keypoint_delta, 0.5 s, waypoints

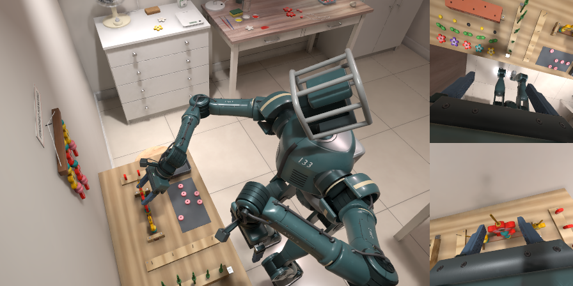R -269 998 600, -65 71 -29, -39 2 92, 68. L 86 797 341, 0 100 0, -41 0 91, 110. Base. Camera 1165, 0 76 65, 100 0 0

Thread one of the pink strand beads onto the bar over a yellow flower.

R570539505485501533514500465 L500500500 B500500500
